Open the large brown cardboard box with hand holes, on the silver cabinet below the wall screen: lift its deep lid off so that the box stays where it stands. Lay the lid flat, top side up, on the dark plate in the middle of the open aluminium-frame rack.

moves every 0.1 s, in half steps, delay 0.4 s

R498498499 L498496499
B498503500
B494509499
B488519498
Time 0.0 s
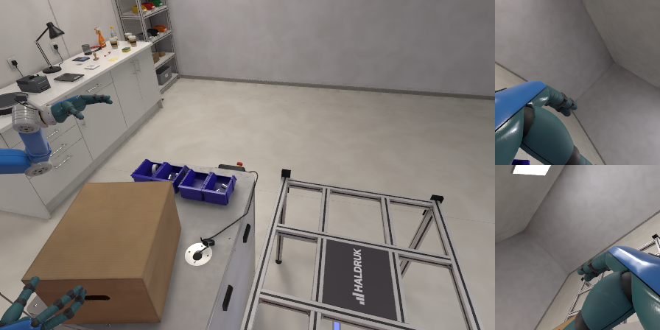C537 R397644336524502597597497477096t515488623i521606624m504606625e293693289 L378601463593498464464506407096t515512623i521394624m504394625e283671486

L490498509 B482528498
B477537497
R489490521 B473544497
B469549496
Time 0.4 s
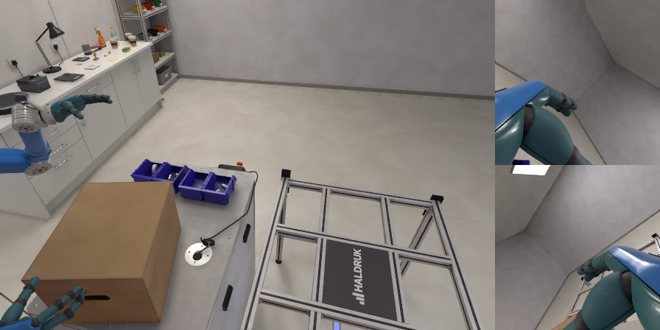C537 R396645336524501597597497476096t515488623i521606624m504606625e292693290 L377601464593499463464506407096t515512623i521394624m504394625e282671488

B466553496
B464555496
B464556495
B465555495
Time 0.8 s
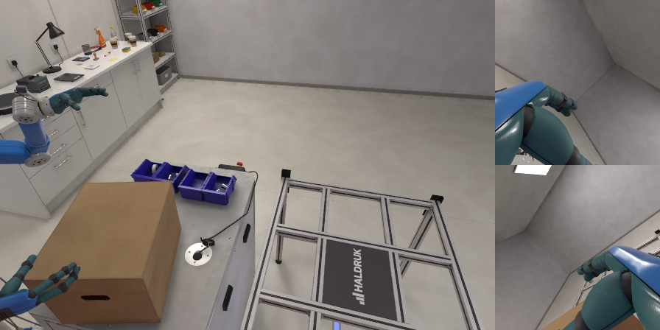C537 R383644356525502597597497475096t515488623i521606624m504606625e279693311 L365601484593498463463506407096t515512623i521394624m504394625e270671509

B467552496
B469547497
B473542497
B478535497
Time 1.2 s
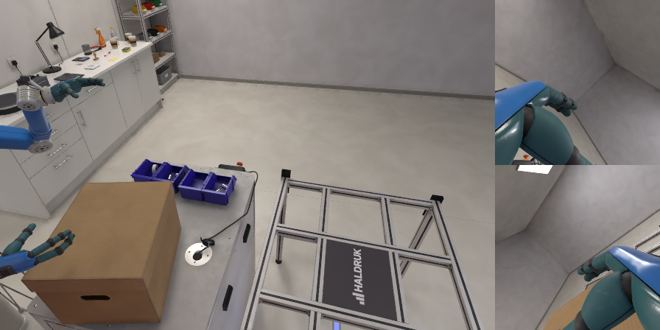C537 R370644377526502597597497474096t515488623i521606624m504606625e267693329 L354601505592498461461506408096t515512623i521394624m504394625e261671527

B483527498
B489517499
B495508499
hold
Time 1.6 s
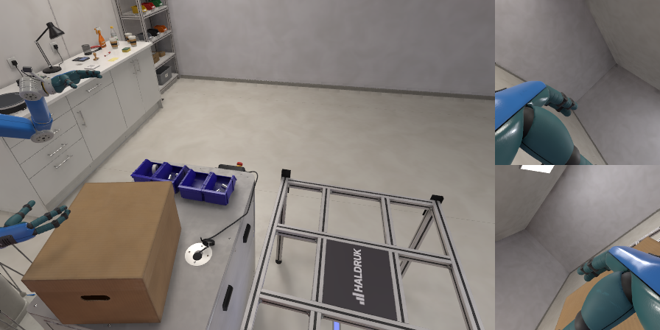C537 R358644397527502596596496473096t515488623i521606624m504606625e254693350 L343601526592498460461506408096t515512623i521394624m504394625e251671548

hold
hold
hold
hold
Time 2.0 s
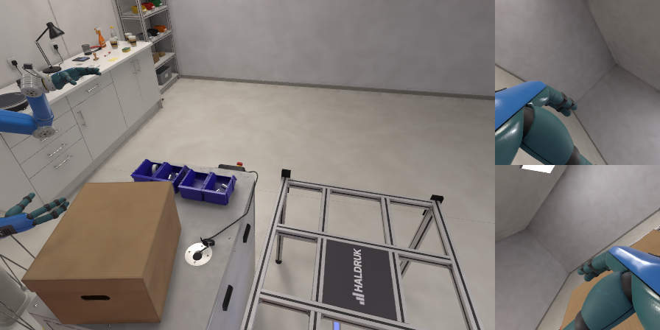C537 R354644403527502596596496473096t515488623i521606624m504606625e249693359 L340601532592498460460506408096t515512623i521394624m504394625e248670557

hold
hold
hold
hold
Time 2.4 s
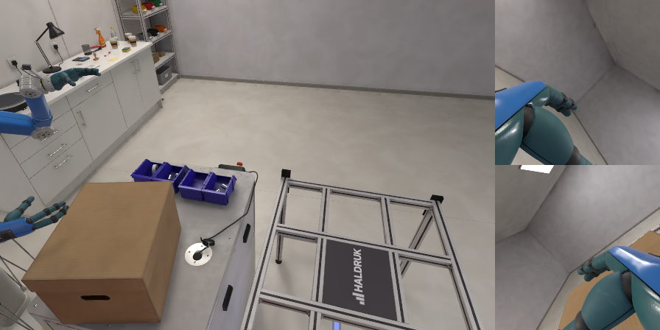C537 R355645401527502596596497473096t515488623i521606624m504606625e249693359 L340601529592498460460506409096t515512623i521394624m504394625e247670557

hold
R502494485502504506500t500503501i500497501m500496500 L506506482497500505500t500497501i500503501m500503500
R510488475504508514500t500505501i500495501m500495500 L516518467490500511500t500496501i500505501m500505500
R520484459506514523500m500495500 L531532446484502519500t500495501m500505500
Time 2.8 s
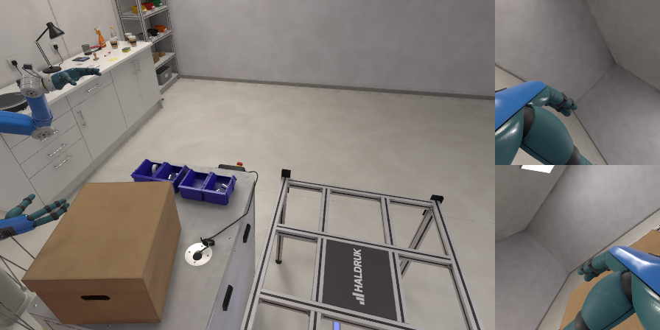C537 R354644402527502596596497473096t515488623i521606624m504606625e249693359 L340601531592498460460506408096t515512623i521394624m504394625e247671557

R530484449508518529500t500506500i500494500m500495500 L544542432481502524500t500495501i500506500m500505500
R534482441508520531500t500503500i500497500m500499500 L550546425480502526500t500495500m500505500e578486475
R534482439509520533500t500510502i500494501m500497500 L550546423480502526500t500490501i500506501m500503500
R531484438509520533500t500501500i500499500m500497500 L547544426478502526500t500498500i500501500m500502500
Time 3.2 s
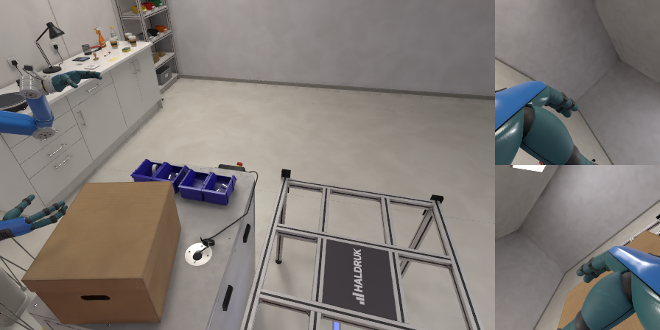C537 R357643398532503595595506468094t515492624i521601625m504602625e251691358 L344605525591502460460498409094t515508624i521399625m504398625e253670555

R530486440507520533500 L545542428479502528500
R530488442506520531500 L545542428480502528500
R532490442506520531500 L547544428480504526500i500499500e560496445
R534496441509522533500 L547546428478504526500e553498443
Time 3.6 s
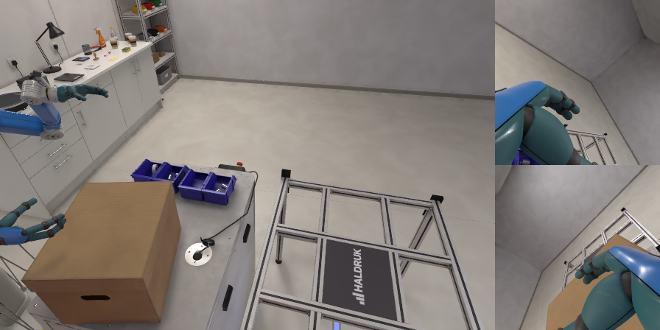C537 R364640387542505590587526458084t515499625i521596626m504599625e257688355 L353614512590511458460480410082t515501625i521405626m504402625e265669550

R533498444509522533500 L547546428478502526500e552498439
R531504446507520533500 L547546428480502526500
R531508446506520531500 L547548428480502526500
R533514446506520531500 L547550428478502526500
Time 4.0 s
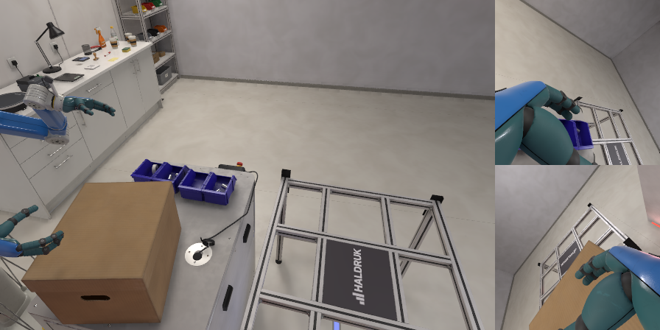C537 R371639375553511584572547448085t515497624i521596625m504597625e265681351 L363624497586521454465460416084t515503625i521404625m504403625e278668539

R534520450507520533500 L547550428478502526500
R533526452507520533500 L547552428478502526500
R533530454507520533500 L549554427480502526500e527492439
R534538458506520531500 L547558428480502526500e524488442
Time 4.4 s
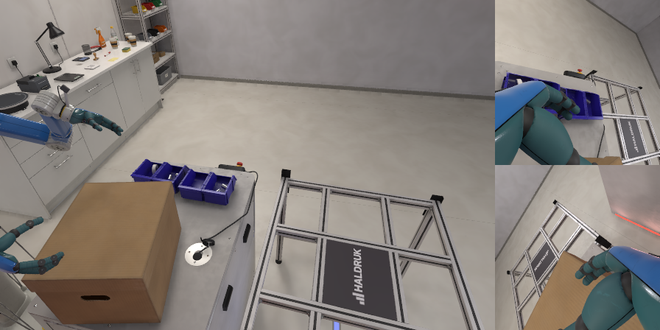C537 R378641363561520577551564443085t515496624i521596625m504597625e273673348 L373635482581530449473442423085t515503625i521403626m504403625e288668526

R533542460506520531500 L546556430479502524500
R525542471507518525500 L537548443482502519500
R518530481505512517500 L527534460487502514500
R506516492501508510500 L511518480492500508500
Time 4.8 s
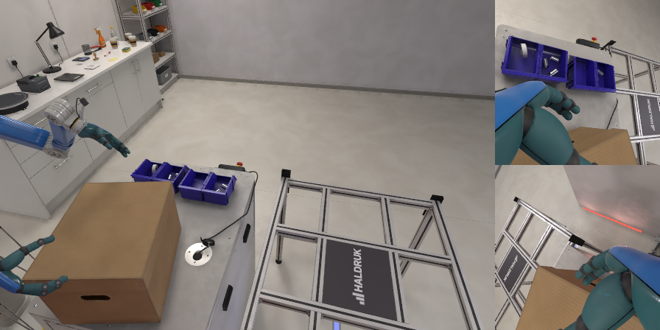C537 R386648353565531569526577441085t515496624i521596625m504597625e280664346 L383647466574536443485427433085t515503625i521403626m504403625e294668512

L501502496497500503500
hold
hold
hold
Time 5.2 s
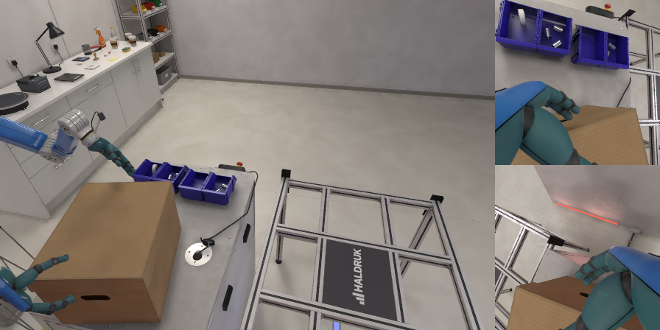C537 R392657347566538564508582443085t515496624i521596625m504597625e285657347 L391656455568539438494419442085t515503625i521403626m504403625e297666502

hold
hold
R499494504 L497496505
hold
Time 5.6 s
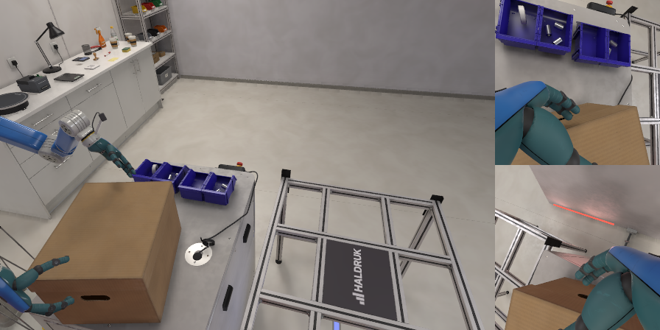C537 R391657347567539563506582443085t515496624i521596625m504597625e285657347 L390656455568539438495418443085t515503625i521403626m504403625e298666501

R495494505
L497496503
R497496503
hold
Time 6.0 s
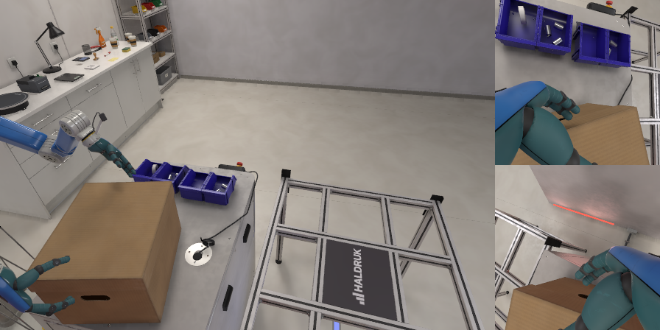C537 R392657347567539563506582443085t515496624i521596625m504597625e285657347 L391656455568539438495418443085t515503625i521403626m504403625e298666501

R497502505 L497504505
R497516511 L495518514
R497534519500498500500 L495534520
R498548525 L494550518500498500500
R497558528 L494560508
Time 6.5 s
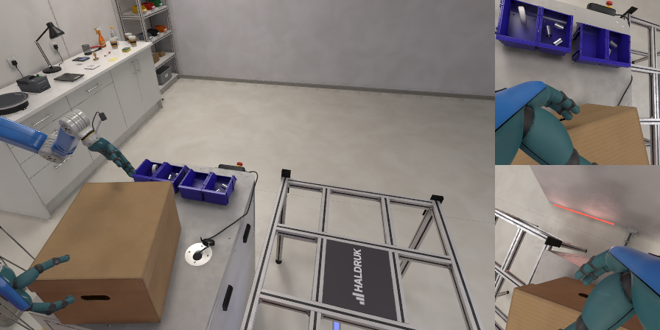C537 R392657347567539563506582443085t515496624i521596625m504597625e285657347 L390656455568539438495418443085t515503625i521403626m504403625e298666502

R497562530 L494564493
R497554530502498499500 L497554482e484520496
R497540528 L498540478
R496524524 L498526478
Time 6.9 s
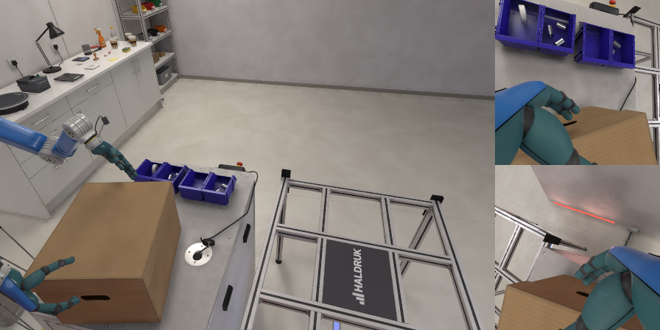C537 R392663350566539564507582443085t515496624i521596625m504597625e284661349 L390663458568539438495418442085t515503625i521403626m504403625e295670503

R495512522 L497512480
R496504518 L496504485
R497498511 L497498488
R498496507
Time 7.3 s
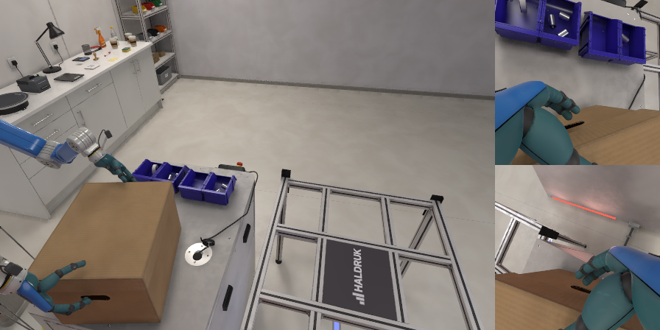C537 R392675356566539565507582443085t515496624i521596625m504597625e281668353 L390675454568539438495418442085t515503625i521403626m504403625e290675502

R497496505
hold
Rt500512500i500489500m500489500 Lt500490500i500510500m500511500
Rt500513500i500488500m500488500 Lt500489500i500511500m500512500
